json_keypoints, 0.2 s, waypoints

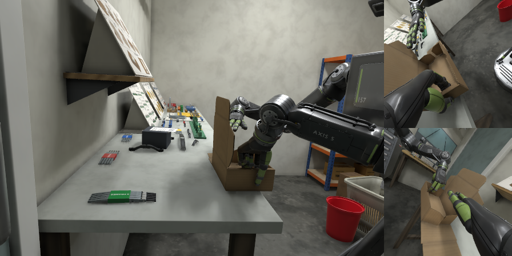R 493 -158 922, 12 43 -90, 38 81 44, 30, tips 55 104 75, 27 144 97, 4 153 102, -18 145 97, -39 121 88. L 493 109 883, 3 8 -100, -9 99 8, 4, tips 15 -37 123, 23 -56 124, 6 -57 123, -10 -43 56, -22 -42 51. Base. Camera 722 729 1144, -7 -98 -19, -100 6 5
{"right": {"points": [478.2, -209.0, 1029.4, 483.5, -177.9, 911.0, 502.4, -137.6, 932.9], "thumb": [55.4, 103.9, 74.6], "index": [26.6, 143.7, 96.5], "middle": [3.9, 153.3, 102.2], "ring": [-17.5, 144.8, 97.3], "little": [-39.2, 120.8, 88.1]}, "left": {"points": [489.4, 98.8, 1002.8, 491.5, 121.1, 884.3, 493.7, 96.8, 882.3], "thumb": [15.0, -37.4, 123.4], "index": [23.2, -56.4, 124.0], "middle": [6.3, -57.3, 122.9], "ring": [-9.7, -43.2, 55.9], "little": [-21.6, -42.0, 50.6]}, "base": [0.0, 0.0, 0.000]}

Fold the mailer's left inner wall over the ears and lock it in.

{"right": {"points": [472.2, -208.2, 1029.3, 477.7, -177.2, 910.9, 497.0, -136.8, 932.8], "thumb": [55.8, 103.6, 74.3], "index": [26.6, 143.8, 96.4], "middle": [3.9, 152.4, 103.0], "ring": [-17.4, 144.4, 97.4], "little": [-39.6, 123.2, 84.5]}, "left": {"points": [487.1, 100.1, 1001.8, 489.4, 121.0, 883.2, 490.9, 99.7, 881.4], "thumb": [17.6, -56.0, 116.2], "index": [22.4, -49.8, 121.7], "middle": [5.8, -51.7, 120.7], "ring": [-9.9, -43.2, 56.0], "little": [-21.2, -42.1, 50.5]}, "base": [0.0, -0.2, -0.001]}
